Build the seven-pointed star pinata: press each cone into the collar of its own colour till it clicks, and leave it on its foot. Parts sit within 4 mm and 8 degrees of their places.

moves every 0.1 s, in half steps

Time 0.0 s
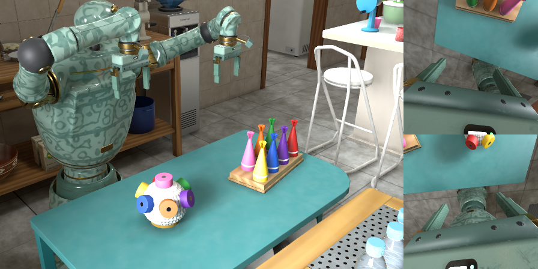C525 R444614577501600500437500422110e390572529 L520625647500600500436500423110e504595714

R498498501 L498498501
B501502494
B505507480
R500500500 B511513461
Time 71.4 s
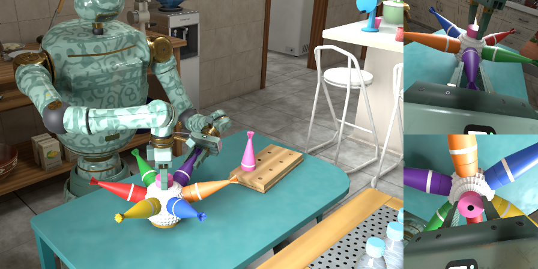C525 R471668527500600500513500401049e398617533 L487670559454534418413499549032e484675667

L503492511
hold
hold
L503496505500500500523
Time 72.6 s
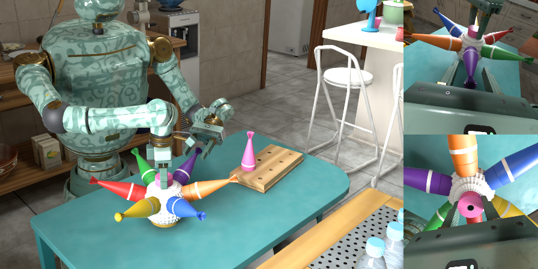C525 R470667527500600500513500401049e398617533 L491663565456542421412499548055e491671670

L529464531529498486500
L530472529532498485500
L533478529533498484500
L534480531533498484500
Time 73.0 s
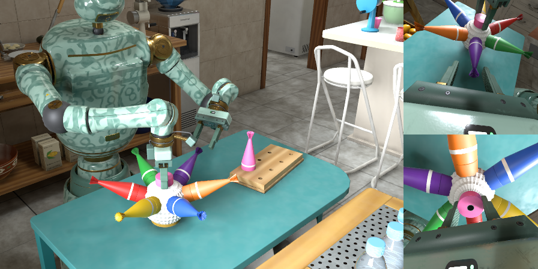C525 R471667527500600500513500401049e398617533 L498658571463564433411498546055e506660671

R499496501 L536482532533498484500
L539484532532498483500
L540486530532498483500
L542488532533498484500
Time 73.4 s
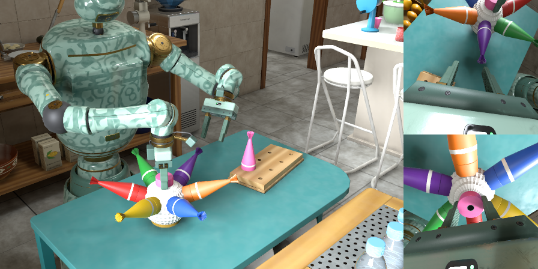C525 R471667527500600500513500401049e398617533 L506655577473582450411499545055e518646669

L543488533533498484500
L543490533533498484500e527446484
L542490532533498484500
L543492530532498483500
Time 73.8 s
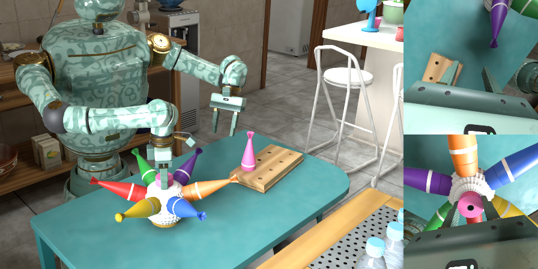C525 R471667527500600500513500401049e398617533 L515653584485595471410499543055e525633666

L544494531532498483500
L550494534533498484500
L556494536533498484500
L563494537526498486500
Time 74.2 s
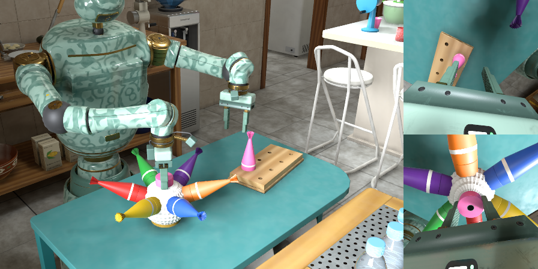C525 R471667527500600500513500401049e398617533 L527653591497600494409499542055e528622663

L570496541516498491500
L564500536510500495500e502496513
L545502524
L523500513
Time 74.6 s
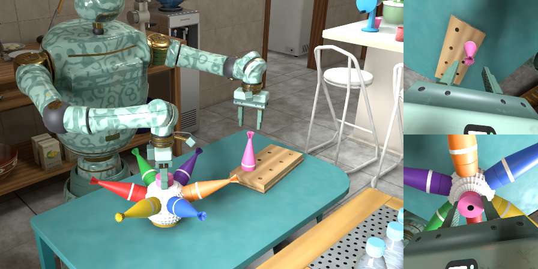C525 R471668527500600500513500401049e398617533 L539653597499600500409499542055e529620665

hold
L500498503
hold
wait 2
R499490501 L497508497
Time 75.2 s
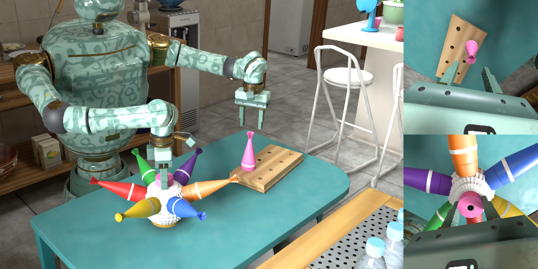C525 R471667527500600500513500401049e398617533 L539653597500600500409500542055e529620666

R499488501 L494524495
L494548492
L492566491
L494576492e481556497
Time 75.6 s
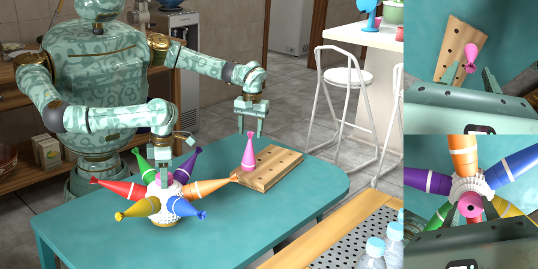C525 R471667527500600500513500401049e398617533 L538663595499600501409499542055e527626665

L497574497499500499491e479556500
L499556501
L499534501
L499514501
